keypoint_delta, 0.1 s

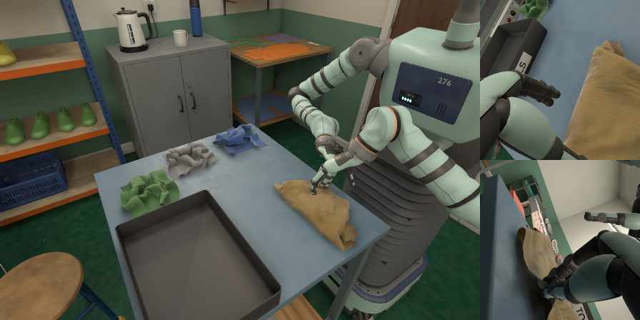R 248 545 597, -33 77 -54, 16 -52 -84, 0, tips 13 35 105, 19 41 105, 4 38 106. L 235 473 509, 12 99 1, 99 -12 5, 81, tips 13 11 103, 18 -89 104, 3 -89 106. Base. Camera 576, -1 60 80, 100 1 0

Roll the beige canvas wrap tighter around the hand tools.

R500500500499503504501498496t502524489i496485492m500493496 L487504504496499518508499492t501500500i500500500m500500500
